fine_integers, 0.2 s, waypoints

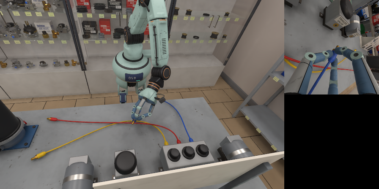R 567 -53 960, 64 -54 -55, -36 -84 40, 14, tips 0 -5 144, 15 9 147, -15 18 149. Base. Camera 953 -137 1480, -71 17 -68, 17 98 7
56667,-5318,96010,23641,-2322,10578,1446,0,-504,14377,1513,853,14701,-1510,1771,14851,0,0,0

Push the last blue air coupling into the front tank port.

57391,13,96010,23849,-1609,10860,0,0,596,13721,1507,840,14704,137,-363,13653,10,0,0
